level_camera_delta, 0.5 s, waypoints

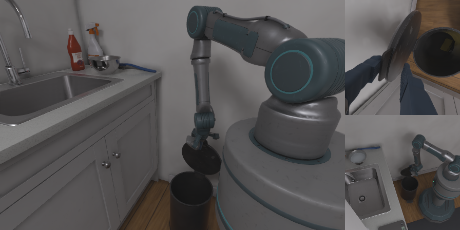R 146 574 805, 4 88 48, -46 44 -77, 43. Camera 1163, 0 43 90, 100 -1 0

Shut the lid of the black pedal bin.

R444554404502503492536
